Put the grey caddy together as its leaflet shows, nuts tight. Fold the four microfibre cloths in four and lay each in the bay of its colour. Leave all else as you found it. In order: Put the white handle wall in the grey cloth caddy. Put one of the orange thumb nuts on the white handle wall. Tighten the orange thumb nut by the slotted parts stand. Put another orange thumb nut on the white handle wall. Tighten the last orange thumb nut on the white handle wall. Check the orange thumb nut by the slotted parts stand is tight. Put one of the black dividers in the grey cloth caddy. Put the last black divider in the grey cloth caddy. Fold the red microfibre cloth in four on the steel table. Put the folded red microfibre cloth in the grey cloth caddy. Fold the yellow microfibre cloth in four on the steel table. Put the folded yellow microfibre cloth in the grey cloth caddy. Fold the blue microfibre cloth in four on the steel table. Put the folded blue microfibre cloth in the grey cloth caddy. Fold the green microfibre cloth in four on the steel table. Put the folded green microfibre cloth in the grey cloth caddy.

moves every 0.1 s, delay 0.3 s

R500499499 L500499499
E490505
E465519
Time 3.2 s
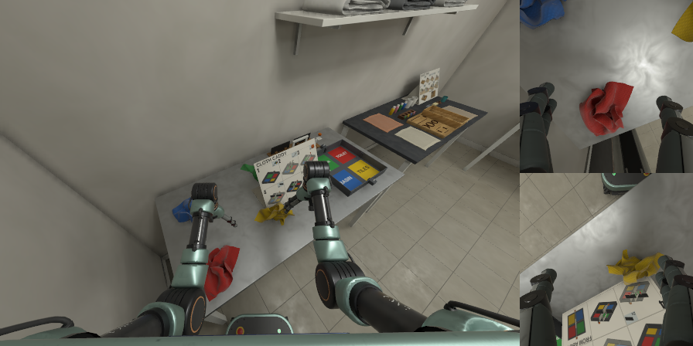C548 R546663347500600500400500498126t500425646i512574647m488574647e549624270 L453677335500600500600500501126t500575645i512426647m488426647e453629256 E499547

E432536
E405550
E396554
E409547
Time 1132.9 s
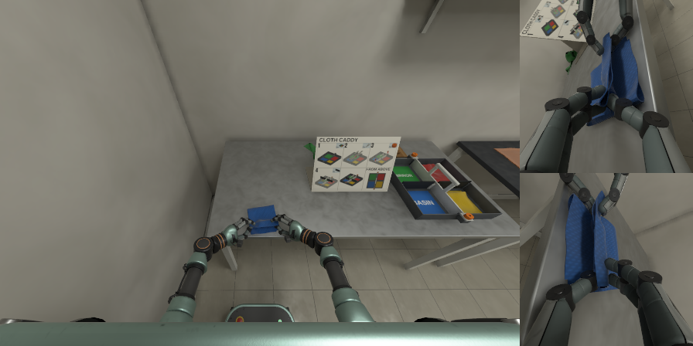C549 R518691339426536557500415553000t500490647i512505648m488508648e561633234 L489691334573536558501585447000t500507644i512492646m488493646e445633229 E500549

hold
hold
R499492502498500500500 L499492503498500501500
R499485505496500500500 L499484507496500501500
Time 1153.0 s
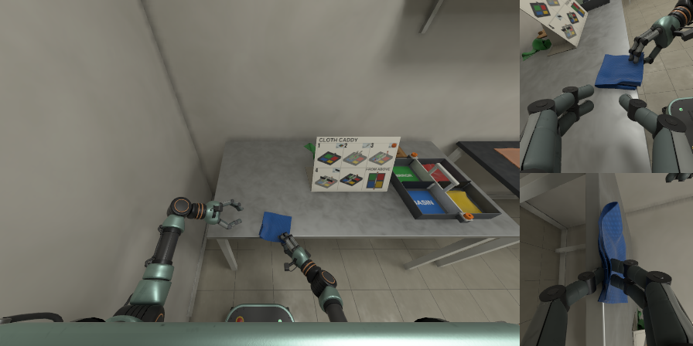C549 R524696322446528579500406533002t500491643i512510645m488510645e557631213 L477667336582554520500534406032t500525645i512476646m488476647e430632245 E500549

R500472511487501500500t500508496i500493497m500493497
R503472512487502499500t500505499i500496499m500496499
R504471513486502498500
R506470515484502498500
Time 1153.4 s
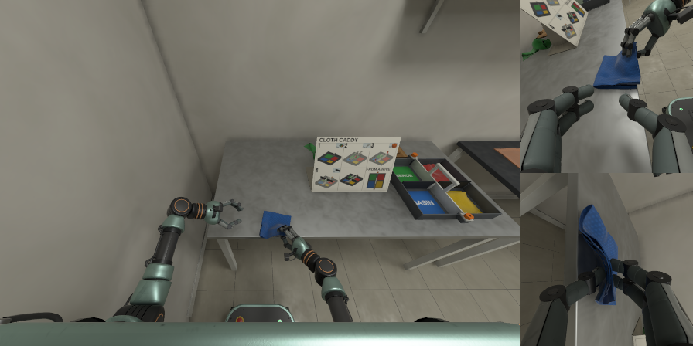C549 R524686327446540574500412547002t500491643i512510645m488510645e556630211 L477667335582554520500534406032t500525645i512476646m488476647e430632244 E500549

R506469517483503498500t500506498i500494498m500494498
R507469518483503498500t500507497i500493498m500493498
R507470516484503498500t500506497i500494498m500494498
R511471515485503496500
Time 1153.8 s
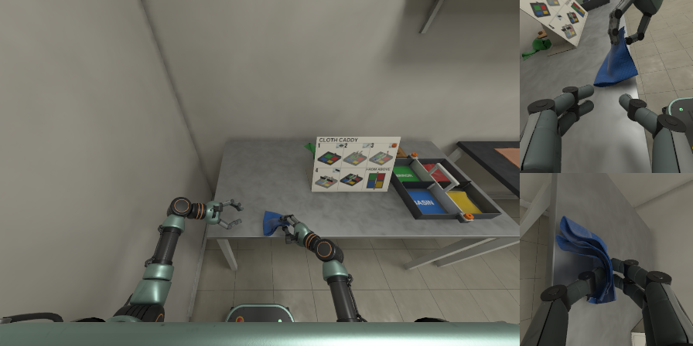C549 R526674333450557565499424565003t500490644i512511646m488510646e554631216 L477667336582554520500534406032t500525645i512476646m488476647e430632245 E500549

R515472514485504494500t500507497i500494498m500494498
R518474514485504493500
R519475514486504492500
R519475514486504492500t500509496i500492497m500493497
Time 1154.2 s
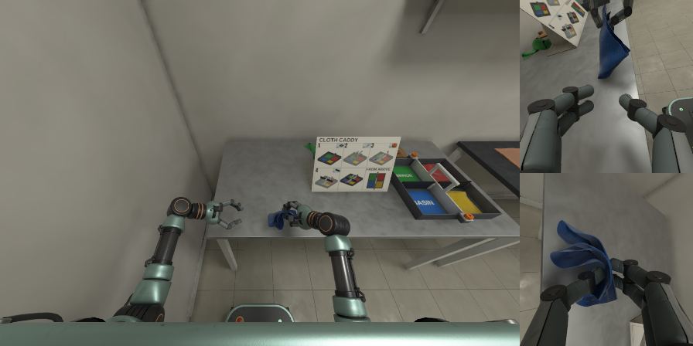C549 R530663340456572553499440580003t500490644i512510646m488509646e555633230 L477667335582554520500534406032t500525645i512476646m488476647e430632244 E500549

R519476513486504492500t500507497i500494498m500494498
R519475513485504492500
R518476513486504492500
R515479511488503493500t500509496i500493497m500493497
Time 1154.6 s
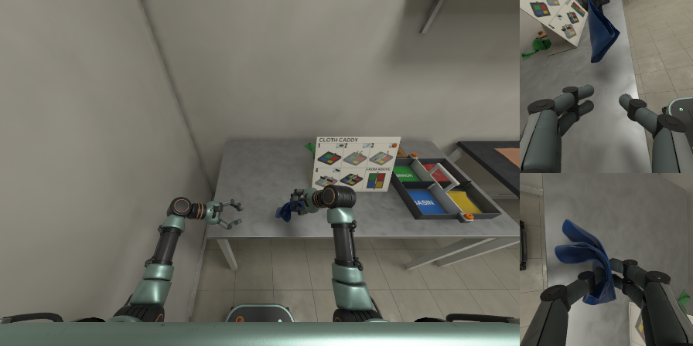C549 R538653345468586540498458591003t500490644i512510646m488509646e557632248 L477667335582554520500534406032t500525645i512476646m488476647e430632244 E500549

R511485508491502495500t500508497i500494498m500494498
R506491504
R502496501498500499500
R501499498
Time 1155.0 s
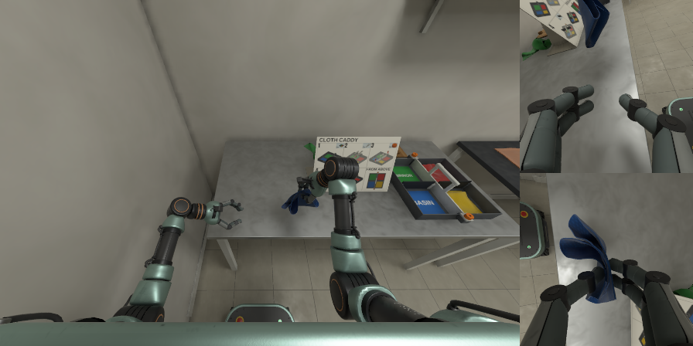C549 R545645349478594525500474597003t500490645i512510646m488509646e558627264 L477667335582554520500534406032t500525645i512476646m488476647e430632244 E500549

hold
R500499499
hold
hold
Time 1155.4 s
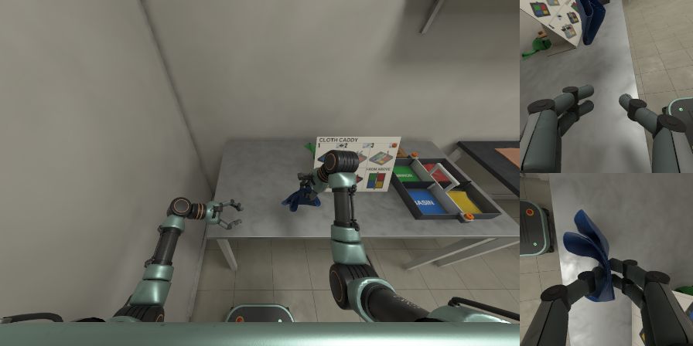C549 R545645350478595524499476597003t500489645i512510646m488509646e558626266 L477667335582554520500534406032t500525645i512476646m488476647e430632244 E500549

hold
hold
hold
hold
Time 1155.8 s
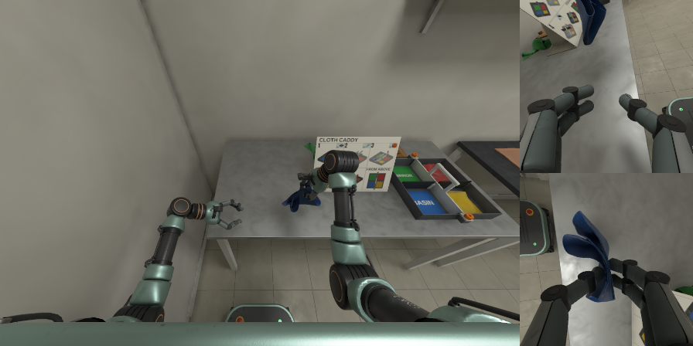C549 R545645350478595524499476597003t500489645i512510646m488509646e558626266 L477667335582554520500534406032t500525645i512476646m488476647e430632244 E500549

hold
hold
hold
hold
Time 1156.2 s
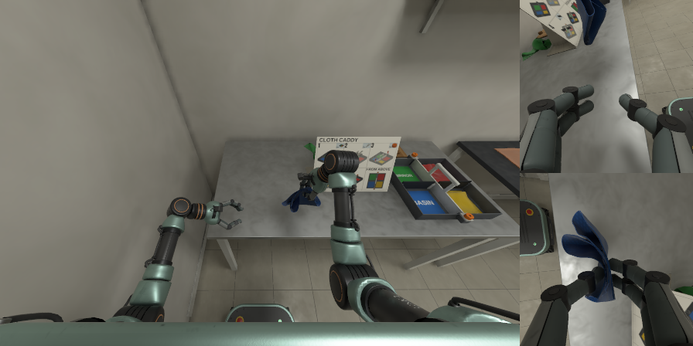C549 R545645350478595524499476597003t500489645i512510646m488509646e558626266 L477667335582554520500534406032t500525645i512476646m488476647e430632244 E500549

hold
hold
hold
hold
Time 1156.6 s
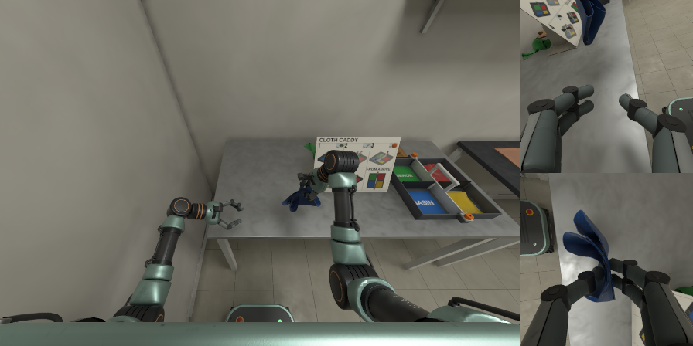C549 R545645350478595524499476597003t500489645i512510646m488509646e558626266 L477667335582554520500534406032t500525645i512476646m488476647e430632244 E500549

hold
hold
hold
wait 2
R501498500499505501500 L497498497501502502500
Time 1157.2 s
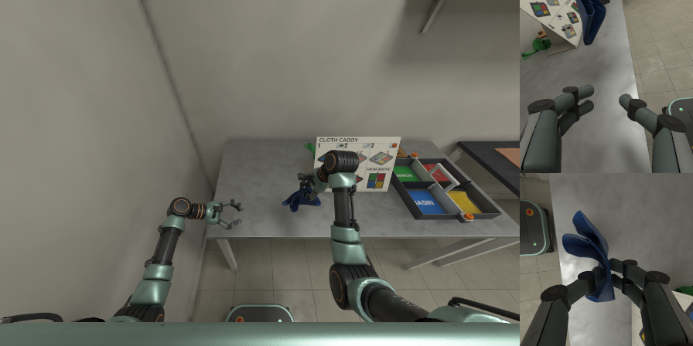C549 R545645350478595524499476597003t500489645i512510646m488509646e558626266 L477667335582554520500534406032t500525645i512476646m488476647e430632244 E500549

R501498501498511502500 L494497496503504505500
R501498501497515502500 L491496494504506507500
R501497501497517503500 L490496493504507509500
R501497502497518503500 L489496492504508509500
R502497502496519504500 L489495493505509509500
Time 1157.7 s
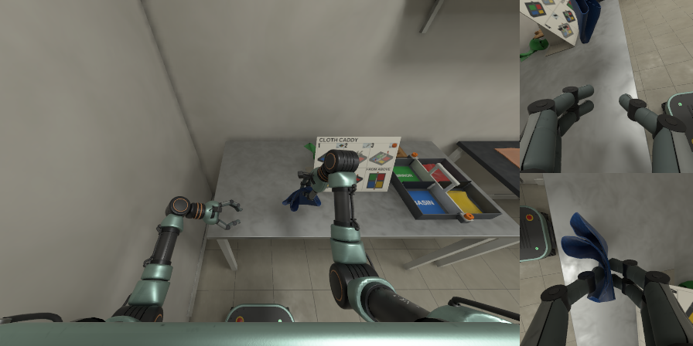C549 R546644351479595524509478597003t500489645i512510646m488509646e558626266 L475666334580557518495536407032t500525645i512476646m488476647e429632244 E500549

R501497502496519504500 L489495493505509509500
R502497502496519503500 L489496493505508509500
R501497502496519503500 L490496492504508509500
R502497502496519503500 L490496492504508509500
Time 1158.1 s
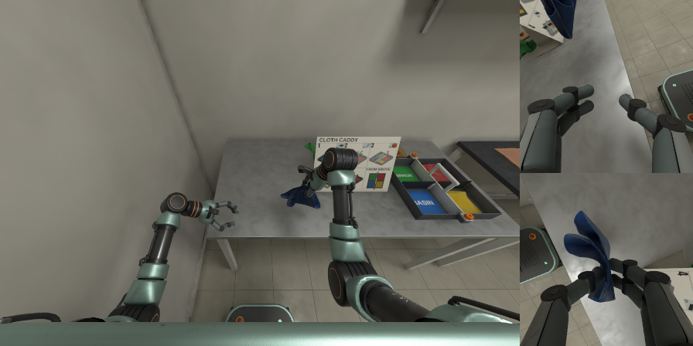C549 R546643352481595524538484591003t500490645i512510646m488509646e557625268 L470665331574567512478541411032t500525645i512476646m488476647e427631244 E500549

R501497502497519503500 L489495492505508510500
R502497502497519503500 L489495492505508510500
R502497502497519504500 L490495492504508509500
R502497502496519504500 L490496492504509509500
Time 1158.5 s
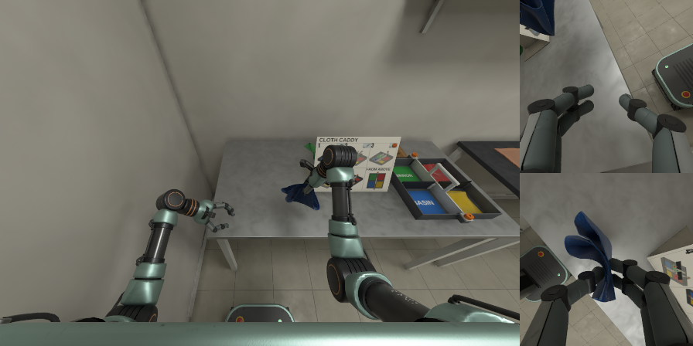C549 R547643353484596524562491578003t500490645i512510646m488509646e556624269 L466664328565575509463543418032t500525645i512476646m488476647e426631244 E500549

R501497502496518503500 L490496493504508509500
R501497502496518503500 L490496492504508509500
R501497502497519503500 L489496492504508509500
R502497502497519503500 L489496492505508509500
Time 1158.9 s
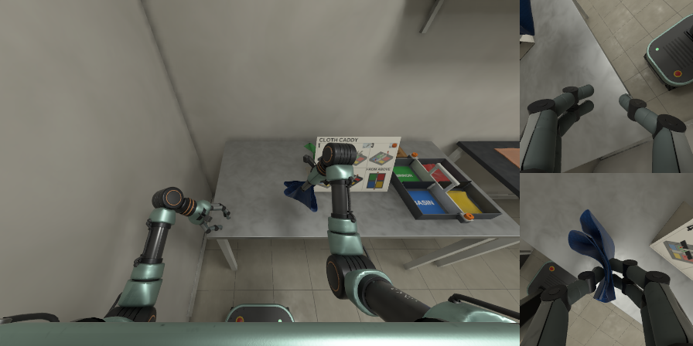C549 R547642354485596523580499560003t500490645i512510646m488509646e556623271 L461663325556582507448542425032t500525645i512476646m488476647e426631243 E500549

R502497502496519504500 L490495492505508509500
R502497502496519504500 L490495492504509510500
R502497502496519503500 L490496492504509510500
R502497502497518503500 L490496493505508509500
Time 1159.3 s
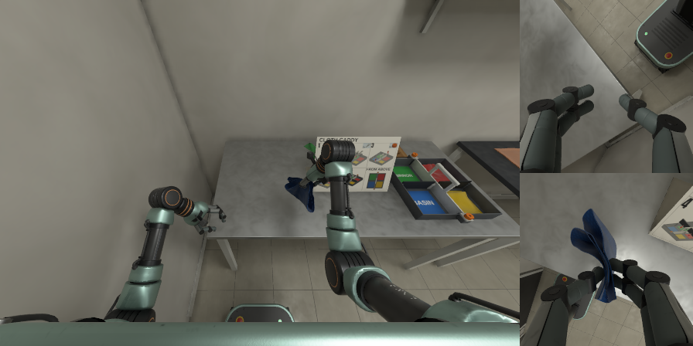C549 R548641356486597521593505536003t500490645i512510646m488509646e556622273 L456661322546589507435539435032t500525645i512476646m488476647e426631242 E500549

R502497502497519503500 L490496492505508509500
R502497502497519504500 L490496491504508509500
R501497502496519504500 L490496491504508509500
R502497502496518503500 L490496492505508509500
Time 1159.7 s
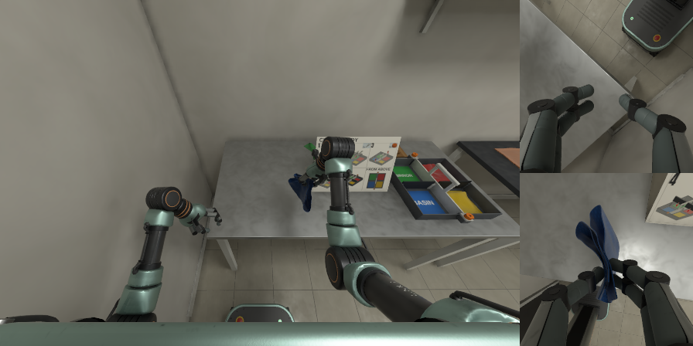C549 R549640357487597520599511510002t500490645i512510646m488509646e556621275 L452660320535593508423533445032t500525645i512476646m488476647e427632240 E500549

R502497502496518503500 L490496492504508509500
R502497502496519503500 L489496492504508510500
R502497502497519503500 L489496492505508510500
R502497502497519503500 L490496492505508509500
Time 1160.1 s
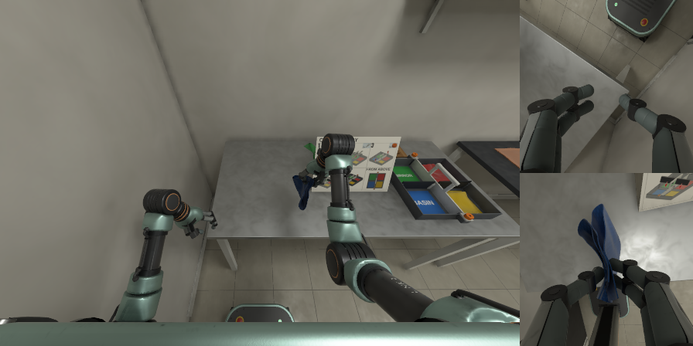C549 R549640358488598518597516483002t500490645i512510646m488509646e557619277 L447659317524597510414526457032t500525645i512476646m488476647e429632237 E500549

R502497502497518504500 L490496491504508509500
R502497502496518504500 L490496492504508509500
R502497502496519504500 L489496491504508510500
R501497502496518503500 L490496492505508509500
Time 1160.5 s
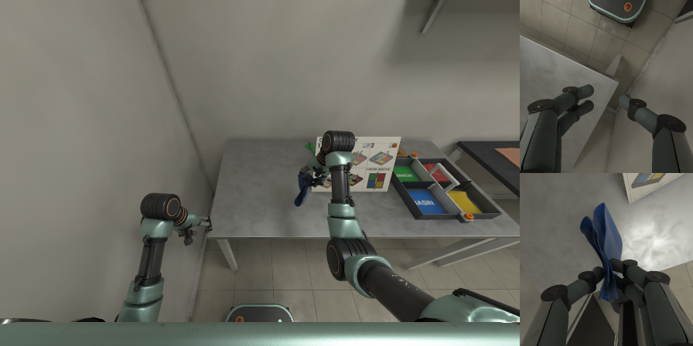C549 R550639359487598516588518457002t500490645i512510646m488509646e558618279 L443657314513598515407517468032t500525645i512476646m488476647e431633233 E500549

R501497501497516503500 L491497493504507508500
R501497501498512502500 L493497495503505506500
L496498496
R500499499500502500500 L499499498
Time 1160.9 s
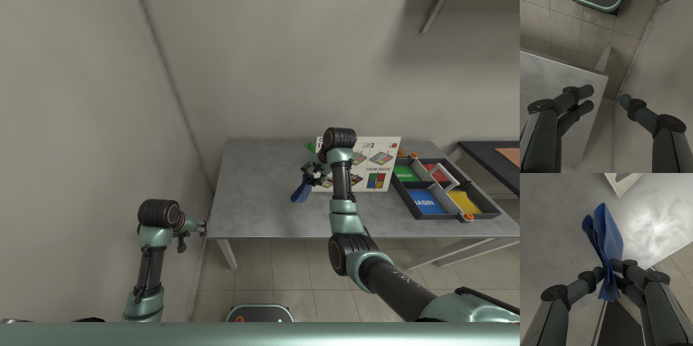C549 R550638361486598514574519435002t500490645i512510646m488509646e559617281 L438656311502598520402506480032t500525645i512476646m488476647e433633228 E500549

hold
hold
hold
B500497500
